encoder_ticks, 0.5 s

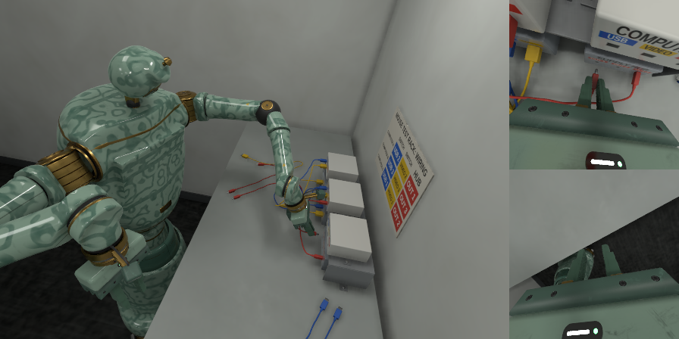R joints 129 77 -96 120 141 -121 86, 424 -363 252, 17 0 -98, 0 -100 0, 30. L joints 109 20 -123 80 87 -67 108, 662 161 52, 50 15 -86, 29 -96 0, 10. Torso joints 272. Base. Camera 736 -525 793, -33 73 -60, 89 46 7
3513,2922,953,3419,3653,666,3025,30,3284,2276,651,2962,3033,1290,3279,10,272,0,0,2048

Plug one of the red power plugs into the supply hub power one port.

3512,2922,952,3418,3652,668,3024,30,3265,2267,646,2932,3023,1313,3260,0,272,0,0,2048
